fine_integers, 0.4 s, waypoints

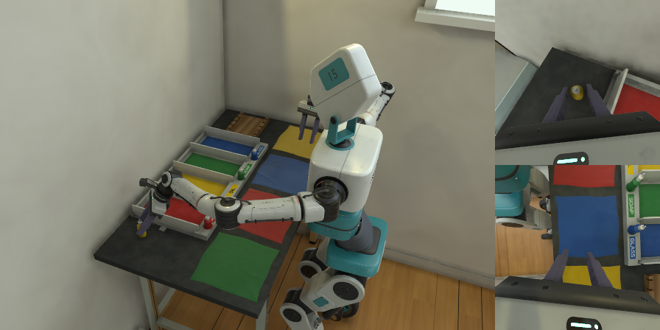R 272 -343 970, 5 26 -97, 98 -18 0, 46. L 718 352 863, 46 30 -84, 55 -84 0, 45. Base. Camera -115 1294 2058, 31 -74 -60, -92 -39 1
27213,-34291,96962,-22751,-18920,-3036,4581,71821,35235,86328,-27464,-8217,-8150,4479,0,0,0

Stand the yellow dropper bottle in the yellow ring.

27190,-34281,96960,-22775,-18934,-3061,4581,71815,35208,86314,-27470,-8224,-8163,3679,0,2,3
